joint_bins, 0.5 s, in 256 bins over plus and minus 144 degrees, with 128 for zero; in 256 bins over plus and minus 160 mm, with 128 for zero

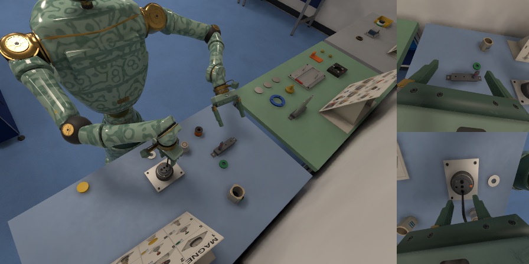R joints 73 2 -62 65 104 -129 0, 535 -8 122, 0 0 -100, -98 -19 0, 45. L joints 43 68 -50 117 45 -54 -115, 554 321 160, 82 -12 -57, -15 -99 0, 110. Torso joints 369. Base. Camera 846 -204 855, -38 42 -82, 63 77 10

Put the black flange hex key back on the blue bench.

130 128 128 129 131 126 130 116 128 128 128 128 128 128 128 254 128 128 128 128
